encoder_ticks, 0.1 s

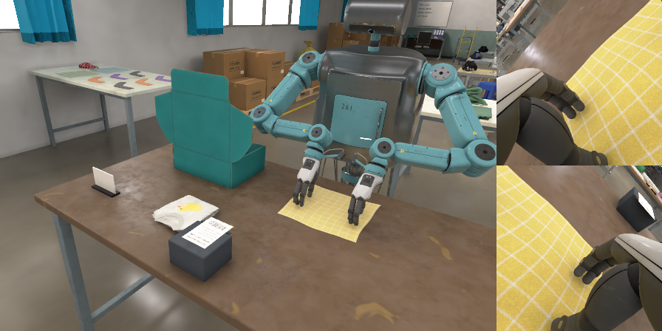R joints 54 22 -79 108 13 -89 80, 457 -43 817, 1 0 -100, 100 -1 1, 59, tips 15 10 125, 21 84 125, 4 84 125. L joints 47 38 -70 117 14 -81 71, 459 138 817, 2 2 -100, -100 2 -2, 60, tips 15 -9 124, 21 -84 125, 4 -84 125. Torso joints 300. Base. Camera 1413 339 1395, -76 -50 -42, -56 83 3
2663,2298,1149,3281,2193,1035,2954,59,15,10,125,21,84,125,4,84,125,2585,2485,1249,3382,2203,1122,2853,60,15,-9,124,21,-84,125,4,-84,125,300,0,0,2048

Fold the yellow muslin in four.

2660,2299,1148,3279,2190,1039,2954,59,15,10,124,21,84,125,4,84,125,2582,2485,1248,3377,2200,1128,2853,60,15,-9,124,21,-84,125,4,-84,125,300,0,0,2048
